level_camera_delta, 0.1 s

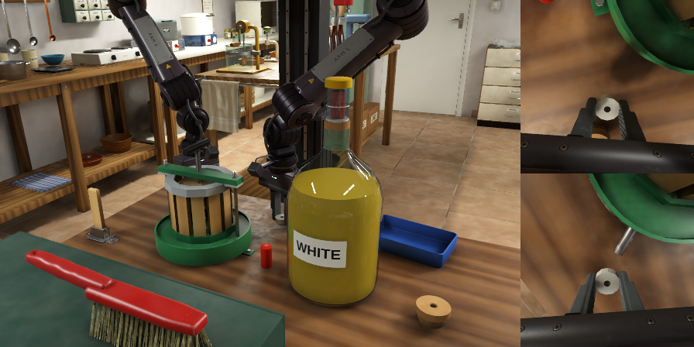R -172 475 1089, 0 100 0, -74 0 -67, 29. L 40 474 954, 0 100 0, -67 0 75, 29. Base. Camera 511, -1 36 93, 100 3 0

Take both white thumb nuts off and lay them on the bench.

R500503500500500500490 L500503500500500500490 B500500500
